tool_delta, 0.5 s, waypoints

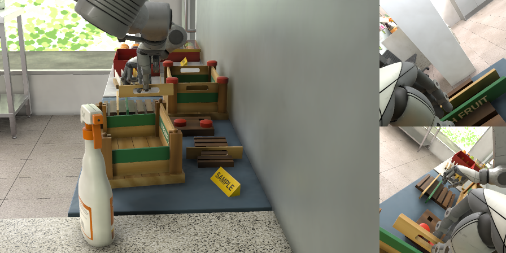R -118 353 1367, -1 100 7, -18 -7 98, 2, tips 17 41 134, 26 59 135, 6 59 135, -11 47 60. L -188 459 1726, -17 99 -2, 98 17 13, 13, tips 16 -36 134, 25 -65 136, 7 -65 135, -11 -44 71. Base. Camera 1336, 0 33 94, 100 -1 0

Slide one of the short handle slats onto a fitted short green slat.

R543517510500501496498t500518493i498491496m500492496r500500500 L500500500500500500501t500501500i500500500m500500500r500500500 B500500500
